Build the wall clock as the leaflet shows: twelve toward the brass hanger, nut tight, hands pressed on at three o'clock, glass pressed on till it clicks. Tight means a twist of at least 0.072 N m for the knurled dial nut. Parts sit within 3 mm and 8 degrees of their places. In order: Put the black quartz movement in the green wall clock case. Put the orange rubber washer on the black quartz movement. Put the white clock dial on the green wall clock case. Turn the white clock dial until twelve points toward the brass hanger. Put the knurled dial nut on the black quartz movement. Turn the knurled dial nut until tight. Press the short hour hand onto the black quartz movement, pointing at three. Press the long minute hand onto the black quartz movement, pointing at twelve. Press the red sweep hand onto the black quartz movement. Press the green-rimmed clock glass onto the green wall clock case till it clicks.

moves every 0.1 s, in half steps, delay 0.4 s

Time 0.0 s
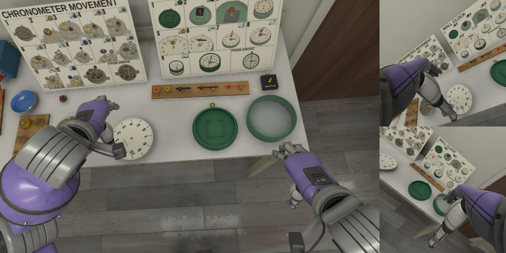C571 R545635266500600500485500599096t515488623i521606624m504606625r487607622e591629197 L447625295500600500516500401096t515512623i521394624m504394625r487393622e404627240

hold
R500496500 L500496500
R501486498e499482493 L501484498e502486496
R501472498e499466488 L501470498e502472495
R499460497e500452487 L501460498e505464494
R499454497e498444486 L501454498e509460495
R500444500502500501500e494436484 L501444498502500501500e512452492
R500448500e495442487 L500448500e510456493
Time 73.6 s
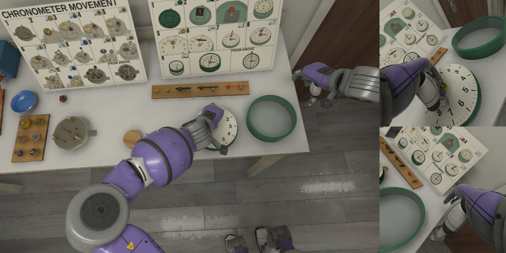C571 R578669337500600500464500593056t515498625i515595625m506544574r490540566e653609279 L508687316500600500455500411006t517469606i518439608m506456567r490459560e454600247

L500504500500544500500
L500504500500546500500e488576492
L500504500498556499500e503576503
L500504500498578499500
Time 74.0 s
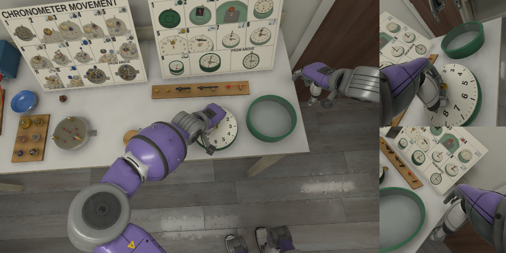C571 R578669337500600500464500593056t515498625i515595625m506544574r490540566e653609279 L508687316500600500432500427006t518469606i518439608m506456567r490459560e454601247

L501504498497598501500
L503506499498608499500
L503504497498598499500i501507497m500500499r500499499
L502504496498556499500t499497498m500500498r500499498e551504538
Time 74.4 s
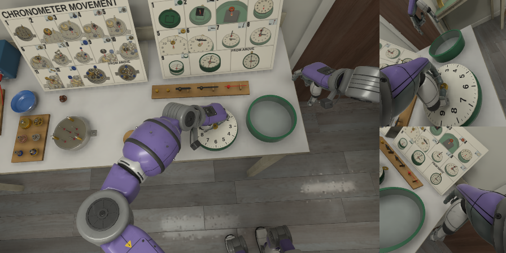C571 R578669337500600500464500593056t515498625i515595625m506544574r490540566e653609279 L508687316500600501409500460006t518469606i518439608m506456567r490459560e452617246

L501504498
Lm500499498r500499498
hold
L500500500500500500500
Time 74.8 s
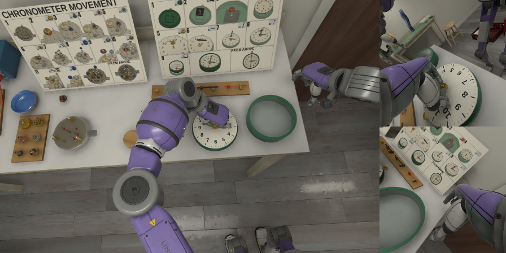C571 R578669337500600500464500593056t515498625i515595625m506544574r490540566e653609279 L509687316500600501404500528006t518469606i518440608m506456566r490458559e465625257

hold
Lt500497498i501508496m500500499r500500499
hold
Li501506497
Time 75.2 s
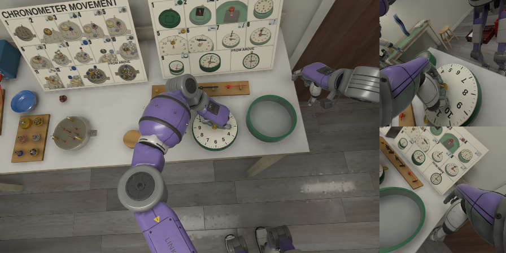C571 R578669337500600500464500593056t515498625i515595625m506544574r490540566e653609279 L509687316500600501405500532006t517469606i518440608m506455564r490457557e467624259

L500502500t500499499i500502499
L500504500t500501500i500499500m500500501r500500501
Lt500502500i500498500
Lt500503500i500498500
Lt500503500i500497500
Lt500505500i499493500m500500502r500501501
Lt500503500i499494500m500501505r500502504
Lm500500506r500502506
